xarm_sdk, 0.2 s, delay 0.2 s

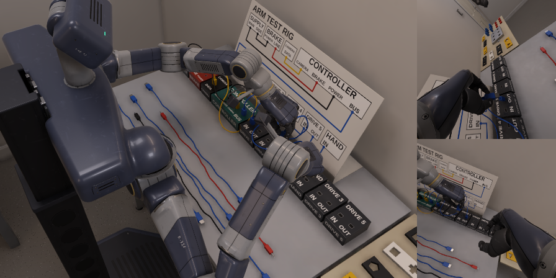R 385 -339 313, 0 34 -94, 100 1 0, 15, tips 15 26 124, 15 68 125, 7 43 74, -10 41 66, -22 39 60. L 516 -172 198, 20 -5 -98, -28 95 -11, 2, tips 15 -35 124, 16 -59 125, 7 -45 63, -10 -42 56, -22 -41 51. Base. Camera -115 -774 1117, 35 57 -74, 85 -53 0
right.set_servo_cartesian([385.1, -338.7, 312.8, 180.0, -19.9, 90.4])
right.set_gripper_position(131)
right.move_thumb(14.7, 25.6, 124.2)
right.move_index(14.9, 68.0, 125.2)
right.move_middle(6.7, 42.8, 73.8)
right.move_ring(-9.8, 40.7, 65.7)
right.move_little(-21.5, 39.5, 59.6)
left.set_servo_cartesian([515.9, -171.6, 198.0, -173.7, 10.2, -162.7])
left.set_gripper_position(21)
left.move_thumb(14.7, -34.9, 123.9)
left.move_index(15.6, -59.4, 125.2)
left.move_middle(6.6, -45.1, 63.1)
left.move_ring(-10.0, -42.2, 56.1)
left.move_little(-21.8, -41.2, 51.2)
base.move(0.0, 0.0, 0.0)

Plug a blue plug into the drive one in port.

right.set_servo_cartesian([385.1, -338.8, 312.8, 180.0, -19.9, 90.4])
right.move_thumb(15.0, 25.4, 124.2)
right.move_index(14.8, 67.7, 125.1)
right.move_middle(6.6, 43.0, 73.7)
right.move_ring(-9.9, 40.7, 65.3)
right.move_little(-21.3, 39.5, 59.7)
left.set_servo_cartesian([539.0, -159.6, 170.9, -171.3, 25.8, -167.9])
left.set_gripper_position(0)
left.move_thumb(18.7, -62.9, 111.8)
left.move_index(20.6, -33.1, 113.0)
left.move_middle(6.6, -44.2, 63.6)
left.move_ring(-10.3, -42.0, 56.3)
left.move_little(-21.4, -41.2, 51.1)
base.move(0.1, 0.0, 0.0)
